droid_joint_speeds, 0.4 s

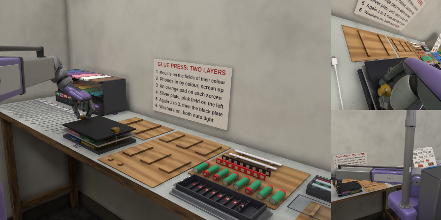R joints -47 86 300 -37 -93 101, 660 494 876, 1 0 -100, 60 -80 1, 19, tips 9 31 121, 25 60 122, 8 69 123, -8 29 64, -17 32 57. Torso joints 633. Base. Camera 0 -559 1237, 71 65 -27, 68 -74 2

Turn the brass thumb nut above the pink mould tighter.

[0.00, 0.00, -0.002, 0.01, 0.01, 0.02, 0.96, 0.006, 0.003, -0.003, -0.002, 0.003, 0.002, 0.000, 0.000, 0.000, 0.000, 0.000, 0.000, 0.000, 0.000, 0.000, 0.000, 0.000, 0.000, 0.000]
